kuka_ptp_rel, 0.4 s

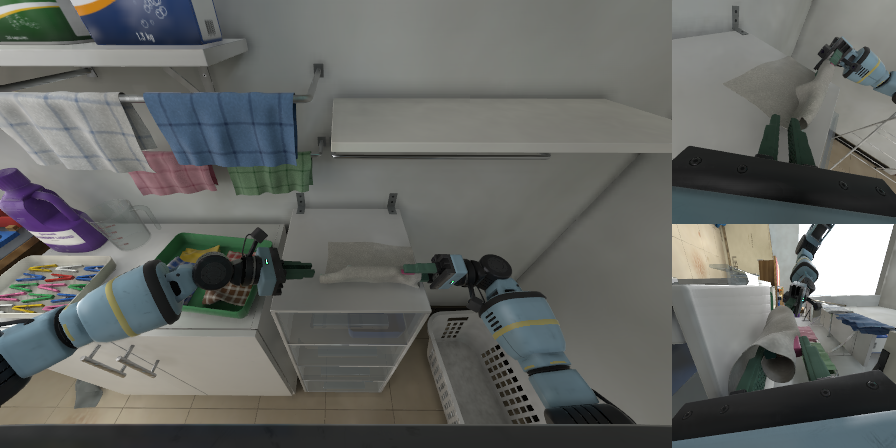R joints 37 25 -10 77 116 -87 -8, 477 -174 930, 0 100 0, -21 0 98, 41. L joints 65 49 -69 107 97 -26 148, 482 70 933, 30 -86 -42, -92 -37 12, 13. Torso joints 472. Base. Head 0 43. Camera 152 0 1398, 73 0 -68, 0 -100 0

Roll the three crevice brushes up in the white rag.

R: PTP_REL {A1 1.62, A2 0.99, A3 -2.46, A4 -1.54, A5 1.46, A6 1.06, A7 9.93}
R: GRIP(31.0)
